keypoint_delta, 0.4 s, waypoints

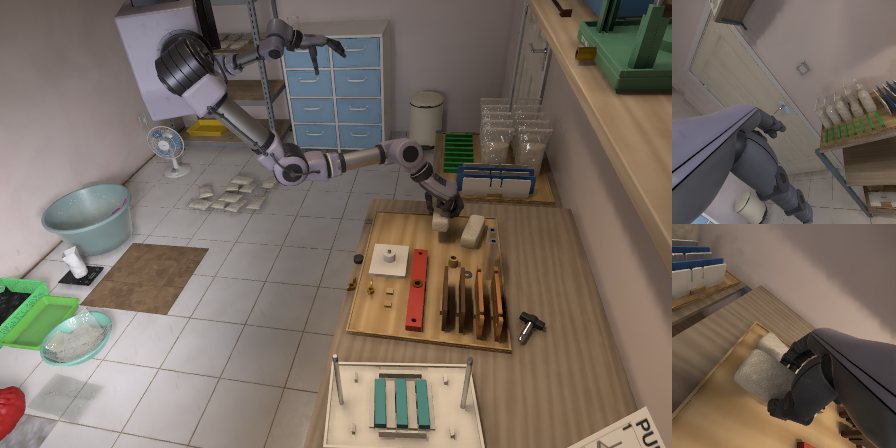R 245 778 1048, 0 100 0, 97 0 -26, 41, tips 14 19 124, 23 75 125, 5 75 125, -12 43 56, -28 40 51. L -67 525 1684, 41 90 11, -88 43 -23, 96, tips 15 12 123, 26 -105 124, 5 -106 125, -16 -106 122, -40 -102 103. Base. Camera 872, -5 61 79, 100 8 0

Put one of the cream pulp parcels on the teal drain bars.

R502499500513499496485499503t503528492i499485497m500488496r500500500l500500500 L501500500500499500500499500 B595499447
